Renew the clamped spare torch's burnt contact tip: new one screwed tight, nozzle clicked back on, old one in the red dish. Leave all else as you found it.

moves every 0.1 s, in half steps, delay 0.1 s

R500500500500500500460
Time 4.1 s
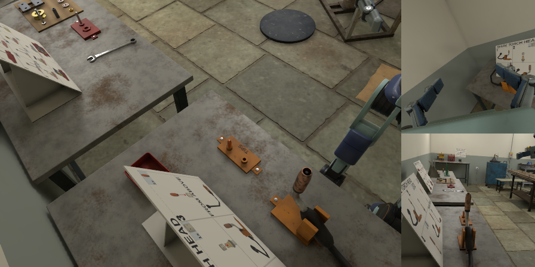C555 R590573356500513401402520503138e673532429

R490508491504502499460
R475520476508504500460
R458534459517508499460
R444546447526512497460
R436554438534516497460
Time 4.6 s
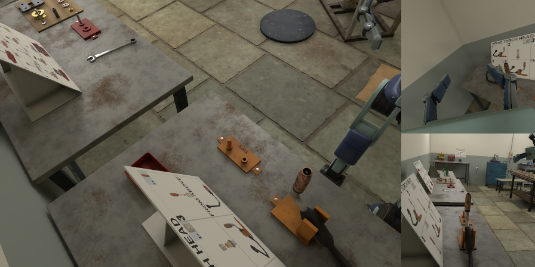C555 R580581347494528404403520512083e666526424

R432558437540520499460
R432560437544522498472e471448404
R432560437544524498500e472452394
R430560439544526498500e470458386
R430558439544526498500e467466383
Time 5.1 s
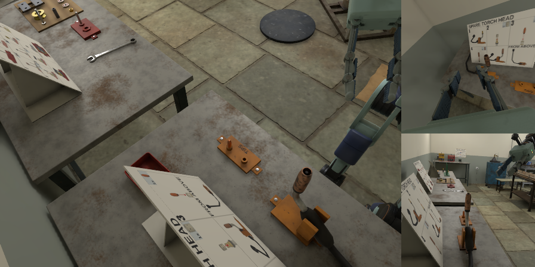C555 R562596330477563426409512538048e656513397

R432558439542524499500
R435554442535520500500
R445544453527516501500
R458534463518512501500
R475520478510508503500
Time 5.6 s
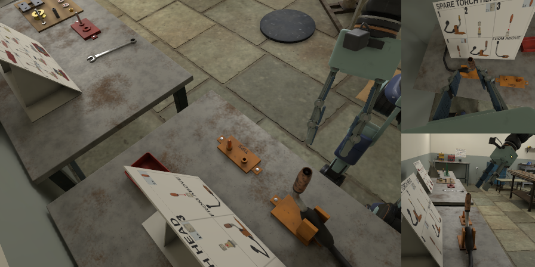C555 R548607318469580448415502552048e646510366

hold
hold
R499500502
hold
hold
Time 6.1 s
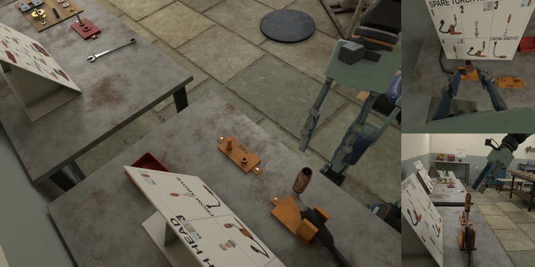C555 R547608316468580449416500554048e645510364

hold
R492516492
R484534483
R478548475
R476550475
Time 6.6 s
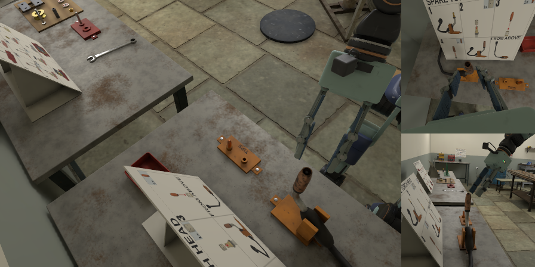C555 R544614313468580449415500553048e641512354

R479544478
R485534481
R488528484500502500500
R491522487
R496514493500500500500
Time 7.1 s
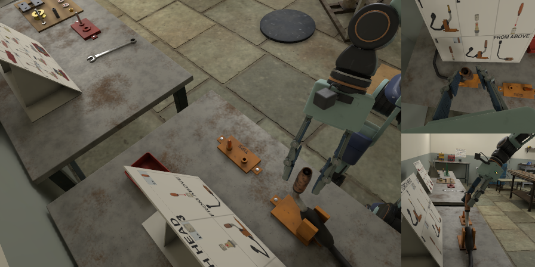C555 R539624308468580450416500554048e633517343

hold
hold
R500500500500500500460
R500500500500500500460
R500500500500500500460
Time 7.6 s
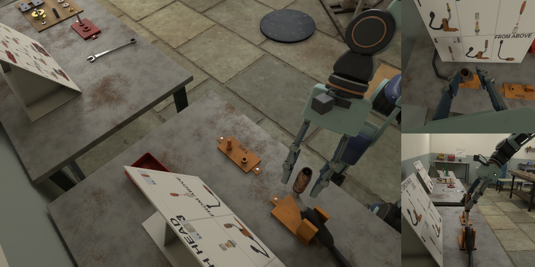C555 R539624308468580449416500554032e633517343

R500500500500500500462
hold
hold
hold
hold
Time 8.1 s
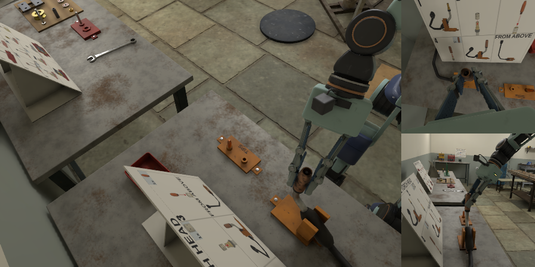C555 R540624308468580449416500554024e633517343

R499494502
R500488500
R500480500
R500472500
R500458500
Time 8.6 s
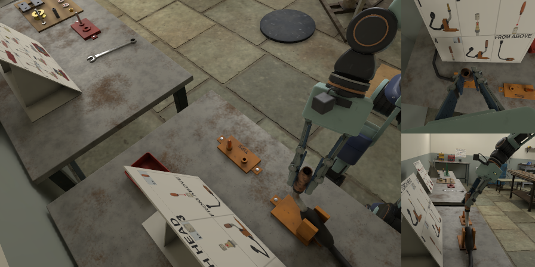C555 R539620308468580450416500554024e635516344

R500450500
R502436501
R501422502e533486532
R499430510e525488530
R496450520
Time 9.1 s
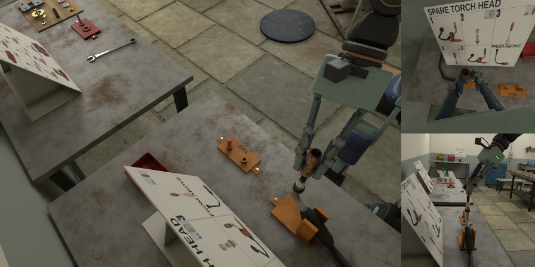C555 R539603309468580450416500554024e642513352

R494478544
R492500566
R490518580
R487534584
R490556566
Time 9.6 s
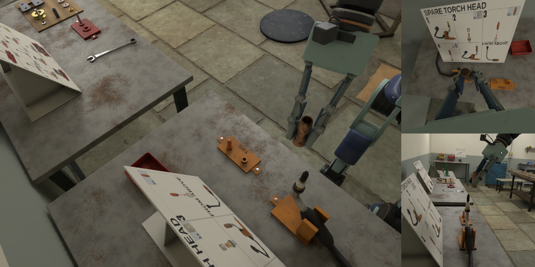C555 R537606328468580449416500554024e639512356

R494578544
R496592520
R500600506e444530455
R502604499e440536454
R503604497e437540457
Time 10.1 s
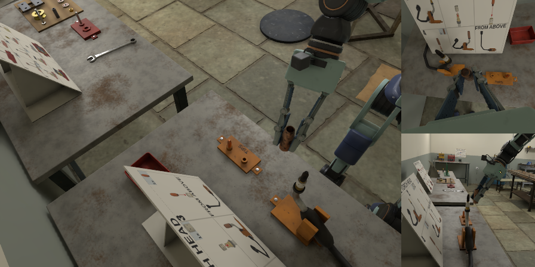C555 R536630332468580449415500553024e624520345

R500602500500502500500e434546463
R500598500e435550467
R502588499e444548472
R502574499e452542478
R502552499e465532484
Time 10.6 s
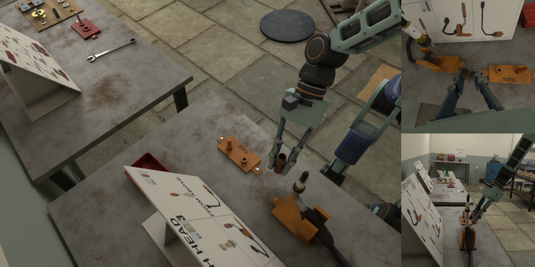C555 R537656331468580449416500554024e607533336

R500536500e476524489
R500524500
R502520501
R502512501
hold
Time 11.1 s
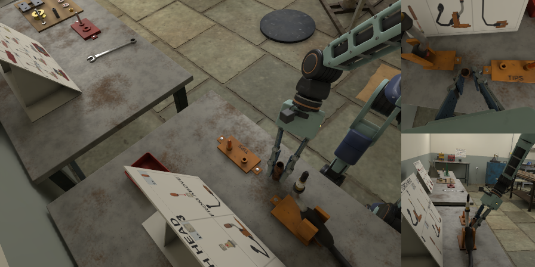C555 R537662331468580449416500554024e602537334

hold
R500504500500500500524
hold
hold
hold
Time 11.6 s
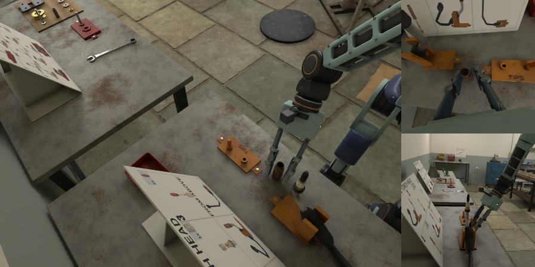C555 R537662331468580449416500554048e602537334

hold
hold
R501486502501502498500
R503464505503504497500
R503440505505506495500
R505420504508508492500
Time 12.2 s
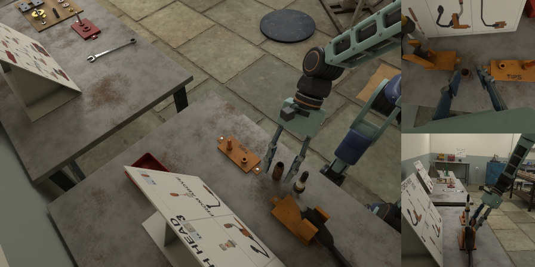C555 R537657332468581451417501556048e608532336

R504410499512512487500e582446511
R503410490516518482500e582460496
R501412482519522478477e576474482
R500414479521522479500e563490470
R498414477521522479500e546504461
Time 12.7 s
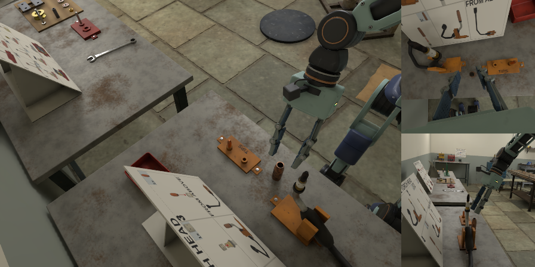C555 R538633330474591467427504568041e629522335

R499412475521522479500e531514455
R502418471519522478500e514522450
R503422461519524478500
R503438447519522478500
R506462433519520478500
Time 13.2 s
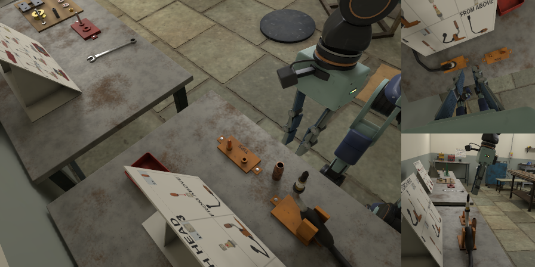C555 R538610322487598488444503583025e632528322

R507484431516518480500
R508500442513514485500
R506506464507510490500
hold
R499502498
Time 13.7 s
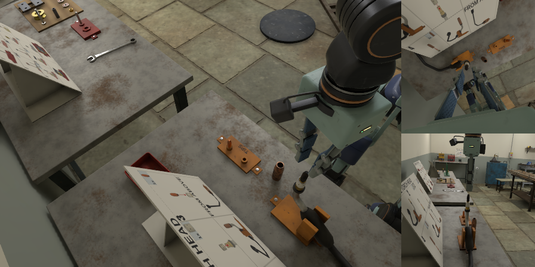C555 R540606308500600500456500590025e627537314

hold
hold
hold
hold
R501518498
R501536498
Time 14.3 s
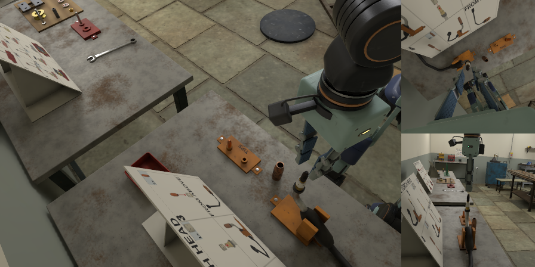C555 R539607308500600500456500590025e627537314

R499540498
R498534499
R500526500
R502522501
R500512500
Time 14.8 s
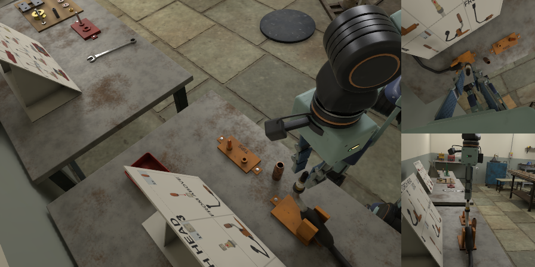C555 R539616307500600500456500590025e626539312

hold
R500500500
R500500500500500500475
hold
R500500500
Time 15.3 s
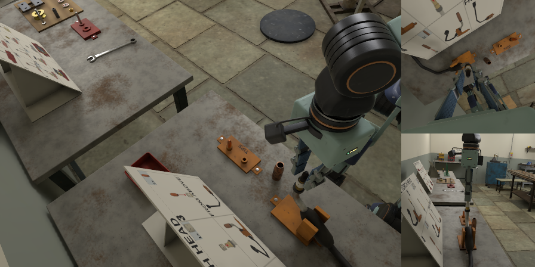C555 R539617307500600500456500590018e626539311

hold
hold
hold
R500500500500496500500
R500500500500478500500
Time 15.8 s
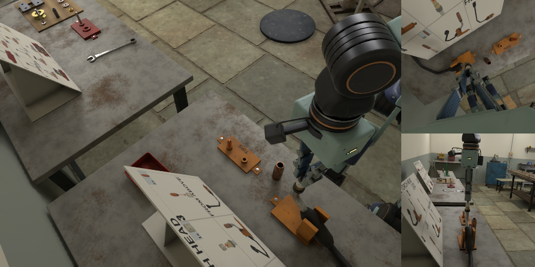C555 R539617307500600500453500588010e626539312

R500500500500456500500
R500500500498426499500
R500500500498400499500e497480524
R500500500498392499500
R500500500496390499500
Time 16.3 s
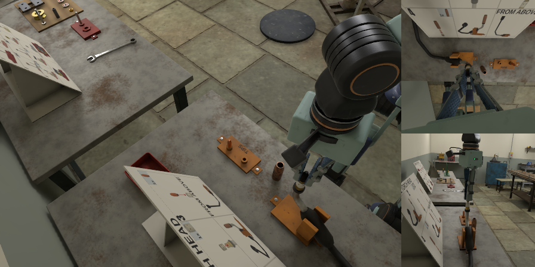C555 R539617307500600501404500527010e625535317

R500500500496390499500
R500500500496394499500
R500500500498414499500
R500500500498440499500
R500500500498468499500
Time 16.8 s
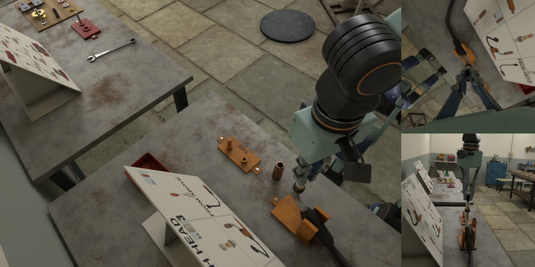C555 R539617307500600500411500454010e624530324

hold
hold
R500500500500484500500
R502500501498468499500
R502500501498454499500e498496508
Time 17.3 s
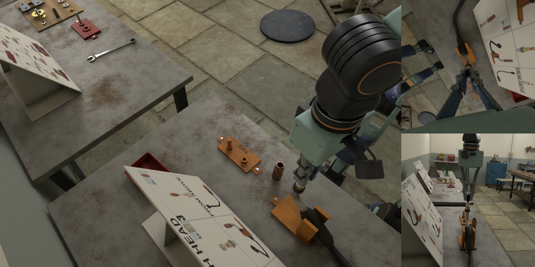C555 R539617307500600500422499437010e623529326

R502498501498444499500
R502498501500420500500
R502498501498400499500
R501498502499392498500
R501496502498392499500
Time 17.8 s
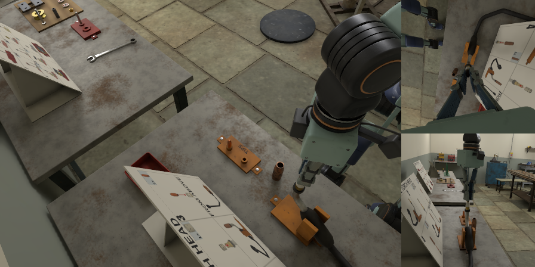C555 R539617307500600500486500401010e621527330

R501496502496390499500
R502496501497390497500
R502496501498390499500e491496516
R502494501498392499500
R502494501498388499500
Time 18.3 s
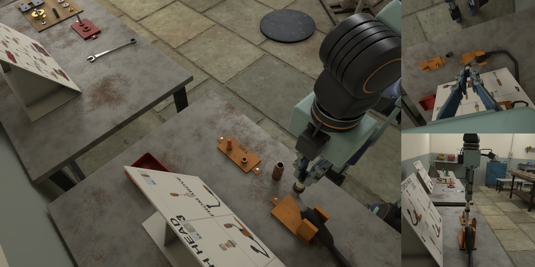C555 R539617308500600501585501447011e619525336

R502494501496390499500
R502494501496392499500
R502492501497390497500
R502492501497390497500
R502492501496390499500
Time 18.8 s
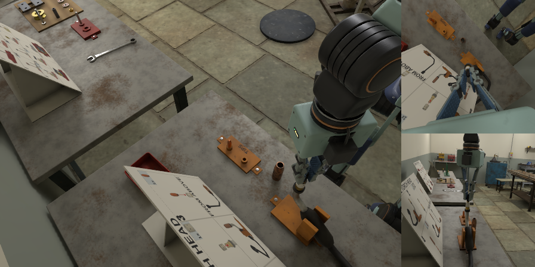C555 R539617308500600500593500537011e616524342

R502490499498390499500
R502490499498388499500e492498512
R502490499496390499500e494498513
R502490499496390499500
R502488499496390499500
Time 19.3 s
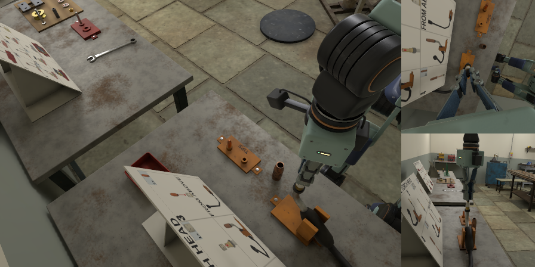C555 R539617307500600500516500599011e614524346

R502488499496394499500
R504488499498420499500e487500523
R504488499498450499500e475502545
R504488499498466499500e461506566
R504486501496476499500e465508559
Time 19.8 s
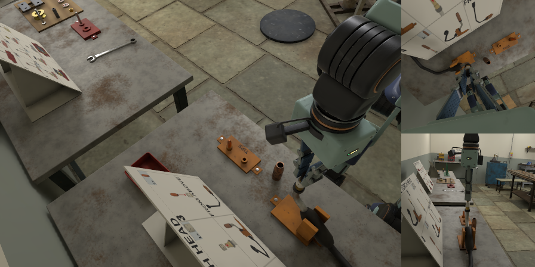C555 R539617307499600501449499586011e608524356

R504486501496488499500e483506531
Re497502510
hold
hold
R504486499500502500511
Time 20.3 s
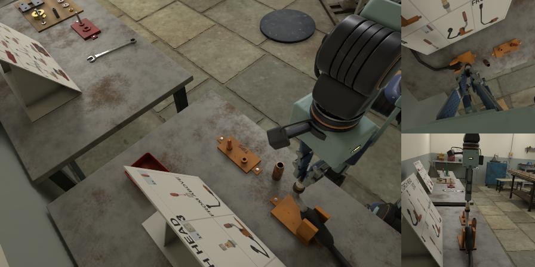C555 R539617307500600500446500584011e606525360

hold
hold
R498502499
R498502501501518498500
R499502502501546498500
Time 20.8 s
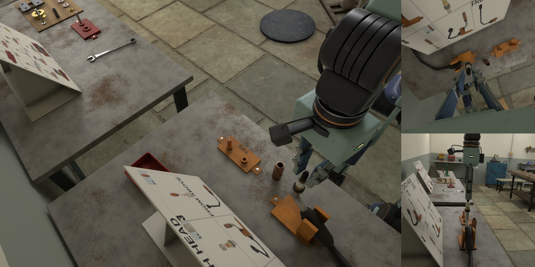C555 R539615307500600500456500590022e606525360

R500502500500574500500
R500502500502596501500
R500502500502606501500
R499502502502608501500
R499502502502612499500
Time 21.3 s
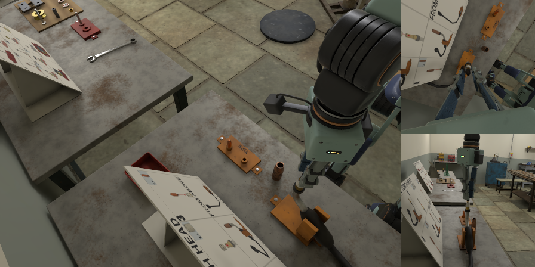C555 R539616308500600500536500593022e609524356

R502500501502610499500
R500502500502610499500
R501502502504610501500
R501502502504612501500
R502502501502612501500
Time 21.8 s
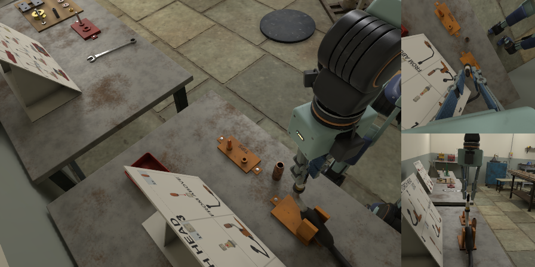C555 R540616308500600500599500515022e612524351

R501502498502608501500
R501502498502610499500
R500500500502610499500
R500500500502608501500
R502502499502608501500
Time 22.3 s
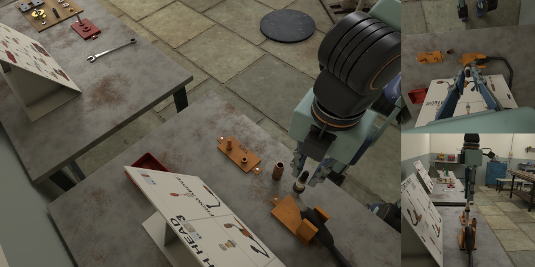C555 R540616308500600500564500423022e614524347

R502502499502612501500
R500500500502610501500
R498500499502610501500
R499500498502610499500
R501500498502610499500
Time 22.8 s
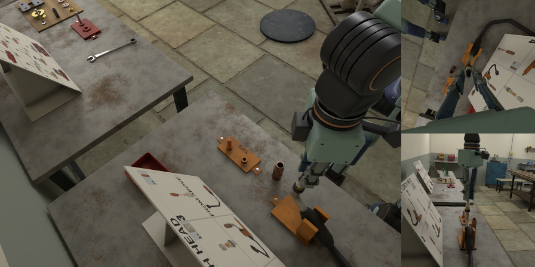C555 R540617307500600500465500406022e617524342

R500500500502610501500
R500500500502612501500
R498500499502610501500
R498500499502610501500
R498500499502610501500
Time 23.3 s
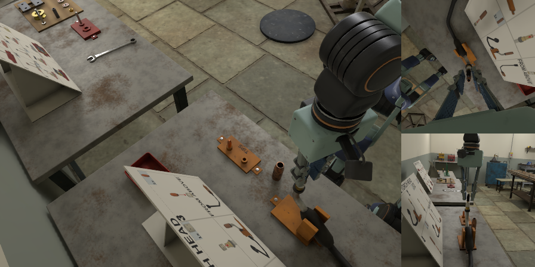C555 R540617307500600500401500483022e619525337

R498502499502608499500
R498502499502610499500
R498500499504610501500
R500498500504600501500
R500500500502586501500
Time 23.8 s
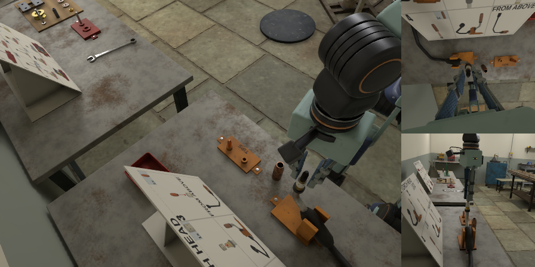C555 R539617307500600500440500580022e621528330

R499500502500560500500
R499500502500528500500
hold
hold
R500500500500498500478
hold
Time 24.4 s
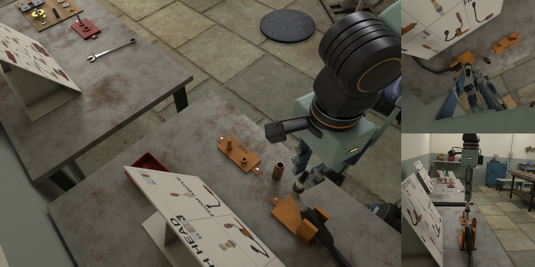C555 R539617307500600500456500590022e622528329

hold
hold
hold
hold
R500500500500496500500
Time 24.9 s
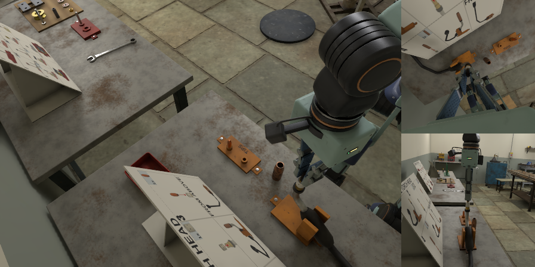C555 R539617307500600500456500590010e622528329

R501500498500470500500
R501500498500440500500
R501500498498412499500
R502498499496398499500
R502498499496392499500
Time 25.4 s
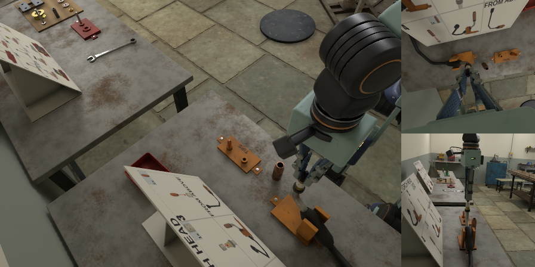C555 R539617307500600501418500557010e620527332

R502498499496388499500
R502498499496388499500
R504498499496390499500
R504498499497392497500
R504496499497390497500
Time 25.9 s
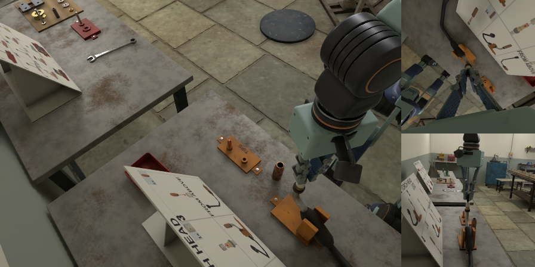C555 R539617307499600500409499458010e618525338

R504496499497390497500
R504496501496390499500
R506496502498388499500
R506496502498388499500
R504494501497390497500
